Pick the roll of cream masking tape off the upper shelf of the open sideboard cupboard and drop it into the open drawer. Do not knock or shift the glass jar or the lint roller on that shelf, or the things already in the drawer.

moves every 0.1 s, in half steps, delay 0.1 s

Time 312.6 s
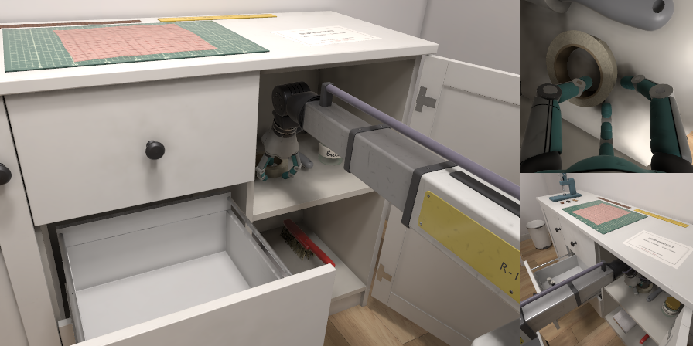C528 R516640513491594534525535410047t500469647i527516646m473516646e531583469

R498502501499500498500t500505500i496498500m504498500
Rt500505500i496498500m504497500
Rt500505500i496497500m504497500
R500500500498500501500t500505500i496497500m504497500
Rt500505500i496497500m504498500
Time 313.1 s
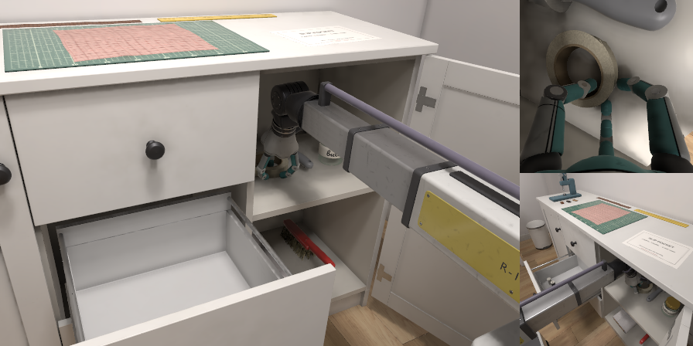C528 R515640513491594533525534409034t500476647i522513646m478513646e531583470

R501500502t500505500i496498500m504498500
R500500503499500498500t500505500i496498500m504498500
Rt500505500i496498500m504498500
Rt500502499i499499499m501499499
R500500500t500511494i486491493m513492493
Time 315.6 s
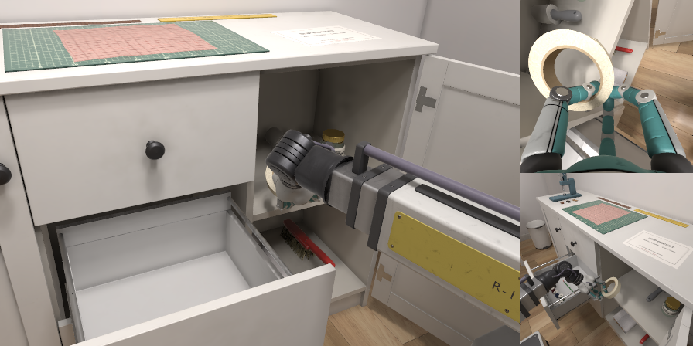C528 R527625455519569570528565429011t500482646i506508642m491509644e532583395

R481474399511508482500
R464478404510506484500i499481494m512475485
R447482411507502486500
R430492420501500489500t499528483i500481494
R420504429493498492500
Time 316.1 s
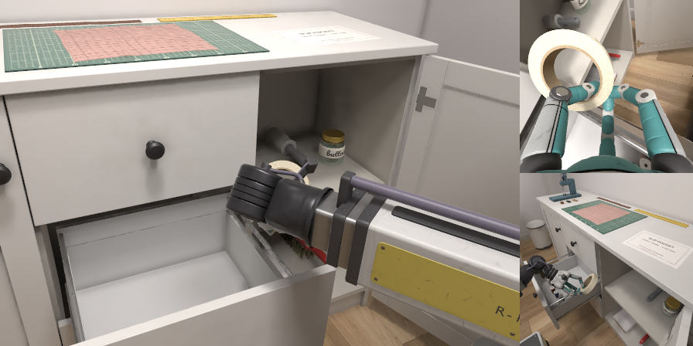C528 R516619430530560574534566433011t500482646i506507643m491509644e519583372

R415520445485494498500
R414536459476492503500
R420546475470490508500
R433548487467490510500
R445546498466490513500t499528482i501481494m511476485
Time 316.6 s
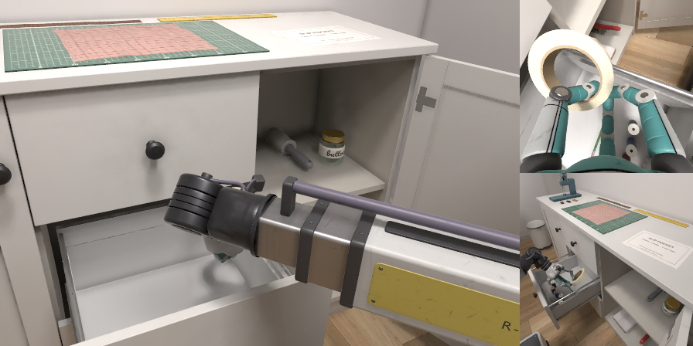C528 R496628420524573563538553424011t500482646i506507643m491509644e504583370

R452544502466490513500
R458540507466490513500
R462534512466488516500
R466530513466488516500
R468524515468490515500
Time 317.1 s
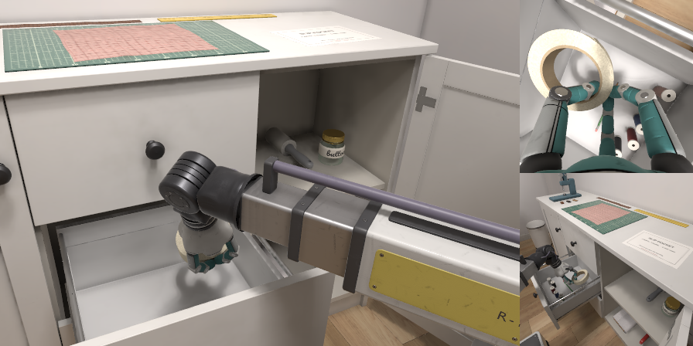C528 R482640421507593535541530414011t500482646i506507642m491509644e499583387

R472518517471492515500t499529481
R476512515475492514500
R481506511481492511500
R485504507484494509500
R493502504
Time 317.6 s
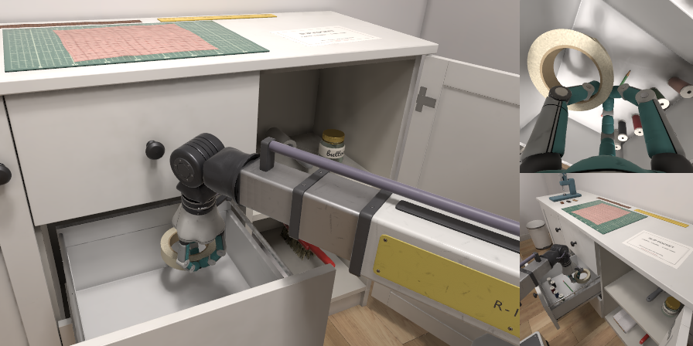C528 R476643424495599515545516412011t500482646i506507642m491509644e499583399

R497500503497500503500
hold
Rt499529481i502481495
hold
R502506499e502506499
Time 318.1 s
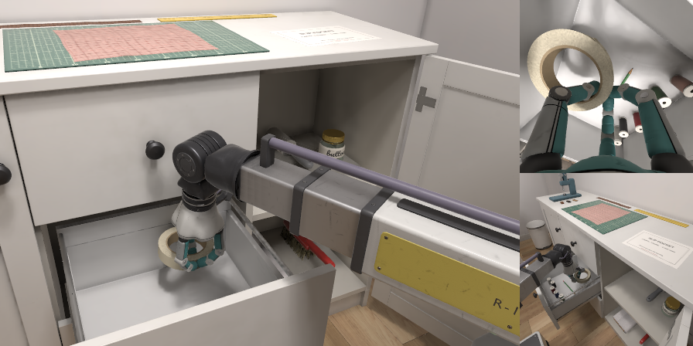C528 R475644424493599512545514412011t500482646i506507643m491509644e499583402

R502518499e502520499
R500534500e500532500
R498548501e498542501
R500558500t499529481e497544503
R500556500t499529481i502481495e498544501
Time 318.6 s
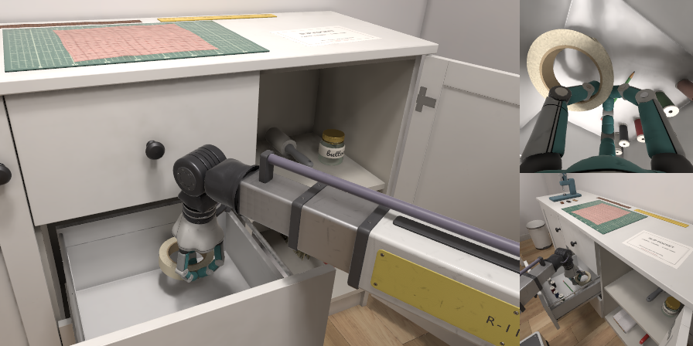C528 R475653424494599512545513412011t500482646i506507643m491509644e499592402

R500554500t499529481e500544500
R500554500t499529481e500544500
R500546500t499529481e503544497
R500530500t499529481e502530496
Rt499529481
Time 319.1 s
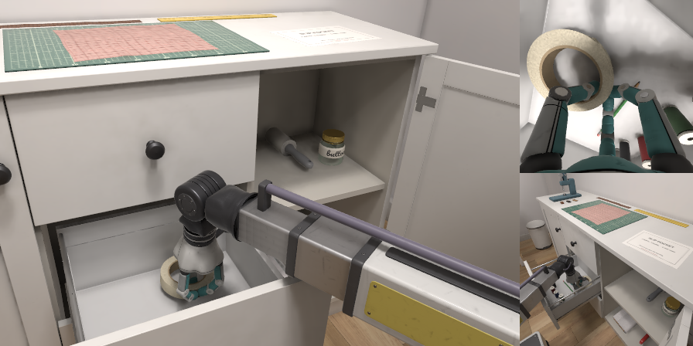C528 R475664424494599512545514412011t500482645i506507643m491509644e499603402

Rt499529481
Rt499529481
Rt499529481
Rt499529481
Rt499516492i500491498m507488493
R502500499t500499500i499500500m501500500
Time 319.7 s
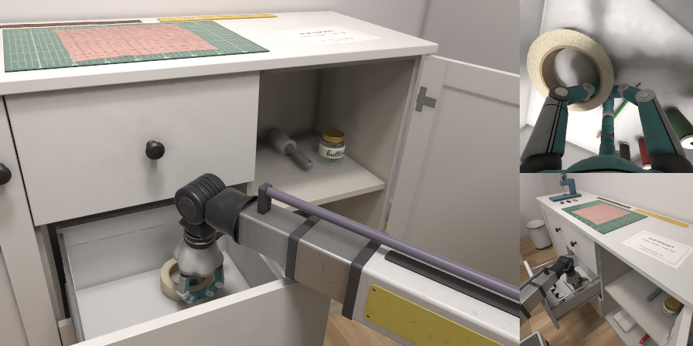C528 R475664424493599512545514412011t500482646i506507643m491509644e499603402

R502498499503500500500i501500500m499500500
R502498499m499500500
R500500497501500502500t500501499i502501500m498500500
R500500497503500503500t500500499i502501500m498500500
Rt500496499i506503501m494502500
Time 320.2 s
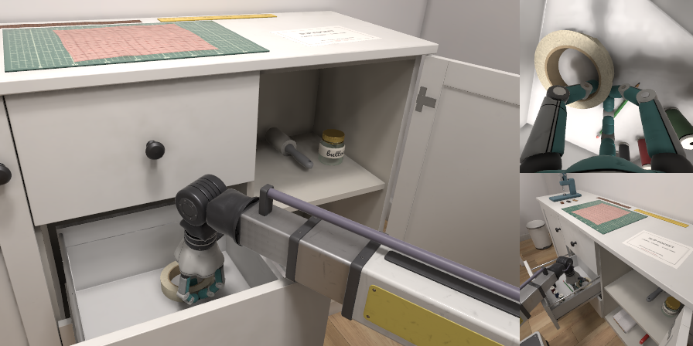C528 R475664423492599514545516412015t500479646i508509643m490510644e500603400

Rt500491500i515506503m487505502
Rt500490501i516506503m487505502
Rt500494501m490503502
Ri507502501m494501501
R500496500
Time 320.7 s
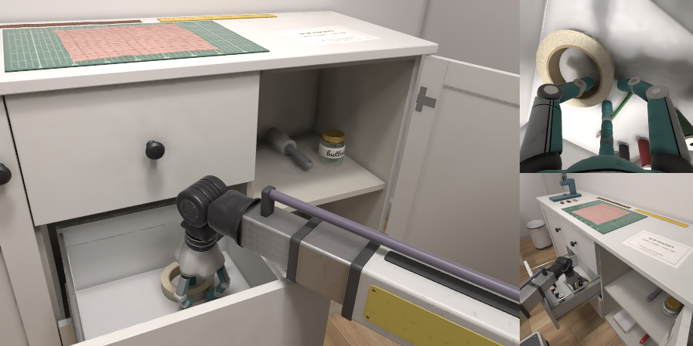C528 R475664423492599515545517412042t500469646i524515646m476514646e500603400

R500490500t500501500i502500501e500490500
R500480500e500480500
R502468499e500468500
R502456499e502460499
R500448500e500456497
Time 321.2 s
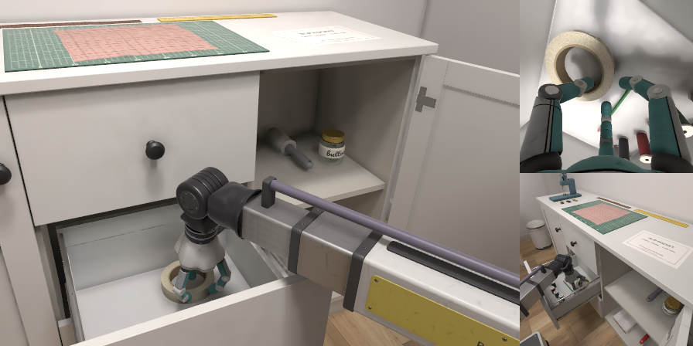C528 R476657423492599515545517412043t500470646i526515647m475514646e500596400

R498444501e500456497
R500444500e500456497
R500444500e502456499
R500444500e500456500
R500442500e502456499
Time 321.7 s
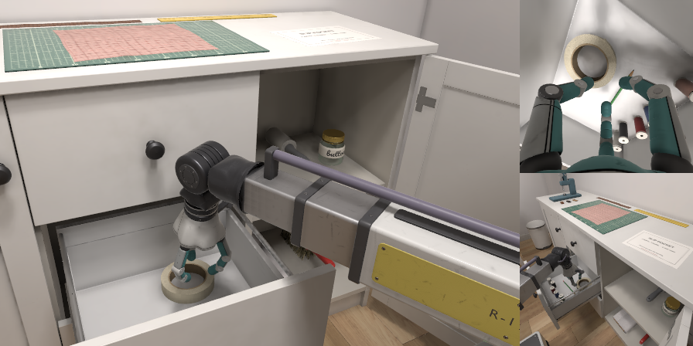C528 R476644423492598515545517412043t500470646i526515647m475514646e500584399

R500444500e502456499
R500444500e500456500
R500442500e500456500
R500444500e500456500
R500444500e500456500
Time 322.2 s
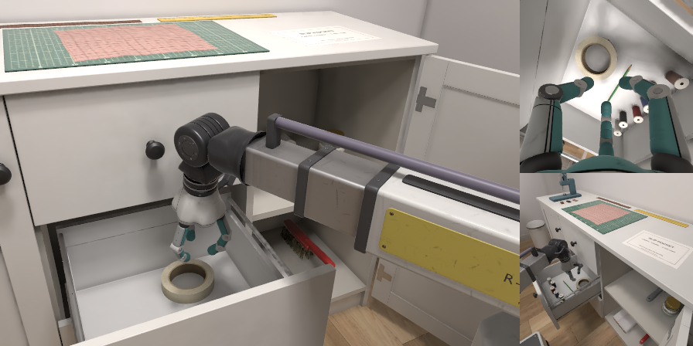C528 R476632423492598515545518412043t500470646i526515647m475514646e500571399

R500444500e500456500
R500444500e500456500
R500444500e500456500
R500444500e500456500
R500450500e498456501
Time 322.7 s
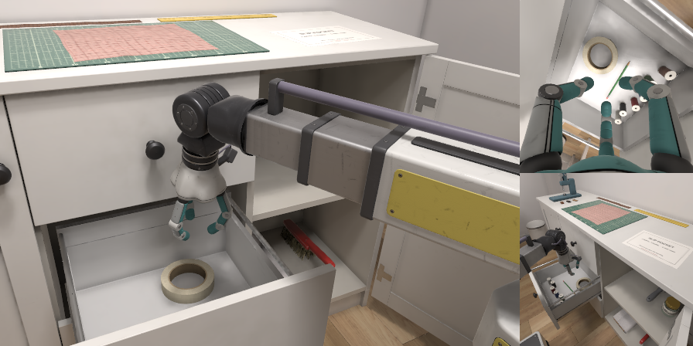C528 R476619423492598515545517412043t500470646i526515647m475514646e500559399

R500460500e497460503
R500474500e498474501
hold
hold
hold
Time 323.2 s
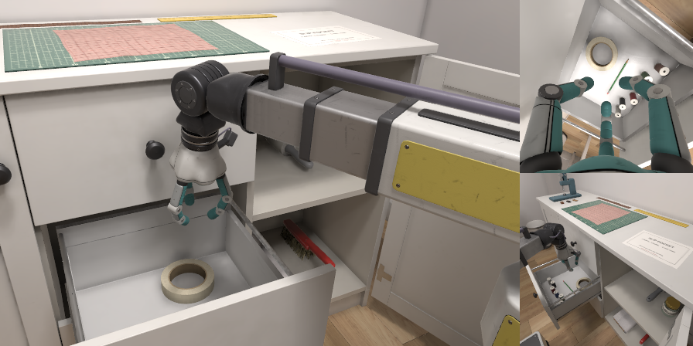C528 R476614423492599515545517412043t500470646i526515647m475514646e500553400

hold
hold
hold
hold
hold
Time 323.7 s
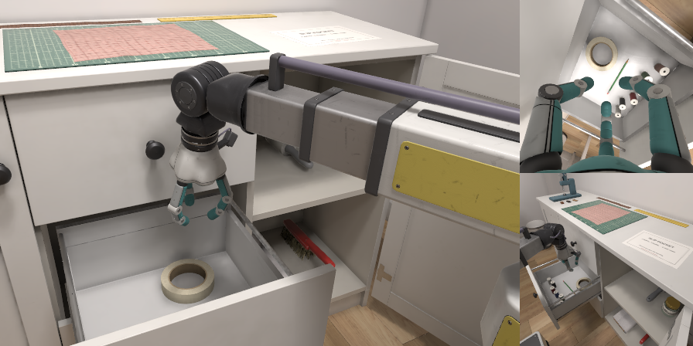C528 R476614423492599515545517412043t500470646i526515647m475514646e500553400

hold
hold
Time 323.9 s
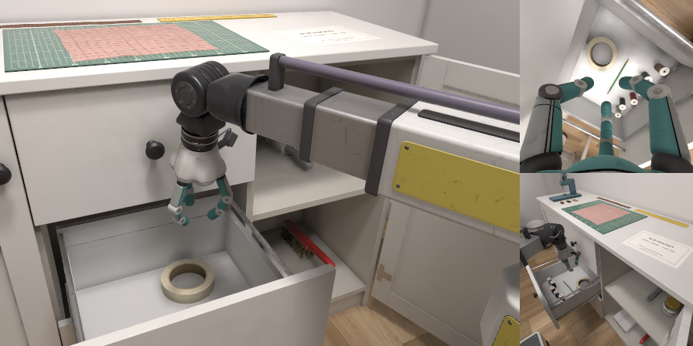C528 R476614423492599515545517412043t500470646i526515647m475514646e500553400

hold
hold
hold
hold
hold
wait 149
done
